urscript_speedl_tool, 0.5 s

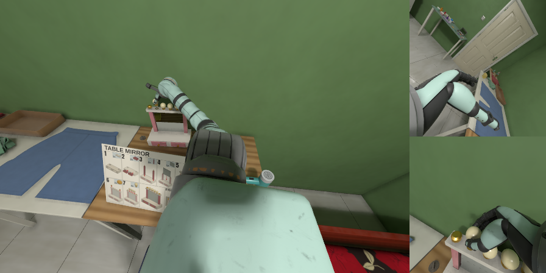R -268 432 713, -58 81 1, 1 -1 100, 25, tips 13 19 105, 18 57 105, 3 56 105. L -405 359 -122, -32 -1 95, 91 -29 31, 81, tips 13 10 103, 18 -89 104, 3 -89 105. Base. Head -80 45. Camera 721, 3 71 71, 100 -5 0

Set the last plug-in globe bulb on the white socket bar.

speedl(in_tool([-0.001, -0.001, 0.001, 0.00, 0.00, 0.00]), a=5) # right
rq_move(224) # right
set_thumb([0.000, 0.000, 0.000]) # right
set_index([0.000, 0.000, 0.000]) # right
set_middle([0.000, 0.000, 0.000]) # right
speedl(in_tool([0.000, 0.000, 0.000, 0.00, 0.00, 0.00]), a=5) # left
rq_move(0) # left
set_thumb([0.000, 0.000, 0.000]) # left
set_index([0.000, 0.000, 0.000]) # left
set_middle([0.000, 0.000, 0.000]) # left
set_base([0.000, 0.000, 0.000])
set_head([0.00, 0.00])
